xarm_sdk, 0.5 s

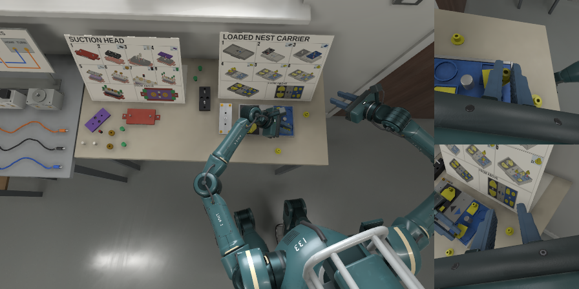R 566 -231 215, 69 40 -61, 51 -86 0, 30. L 512 -68 84, -28 -77 -57, -94 35 -1, 12. Base. Camera 291 276 1095, 21 -4 -98, -20 -98 0
right.set_servo_cartesian([565.9, -230.7, 215.2, 179.8, -52.6, 30.5])
right.set_gripper_position(230)
left.set_servo_cartesian([511.9, -68.2, 83.8, -179.1, -55.0, -111.0])
left.set_gripper_position(94)
base.move(0.0, 0.0, 0.0)

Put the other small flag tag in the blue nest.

right.set_servo_cartesian([565.8, -230.5, 215.3, 179.8, -52.6, 30.5])
left.set_servo_cartesian([511.2, -78.5, 73.7, -179.1, -54.9, -113.8])
left.set_gripper_position(2)
base.move(-0.1, 0.2, 0.0)
